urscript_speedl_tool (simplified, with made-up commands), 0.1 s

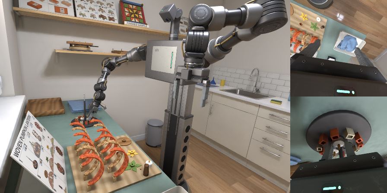R -434 564 1295, -38 90 -21, 46 -1 -89, 34. L 175 158 601, 0 100 0, 65 0 -76, 110. Base. Camera 598, 2 25 97, 100 -7 0

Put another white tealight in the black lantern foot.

right: speedl(in_tool([0.000, -0.001, 0.000, -0.06, 0.00, 0.03]), a=5)
right: rq_move(152)
left: speedl(in_tool([0.000, 0.000, 0.000, 0.00, 0.00, 0.00]), a=5)
left: rq_move(0)
set_base([0.000, 0.000, 0.00])
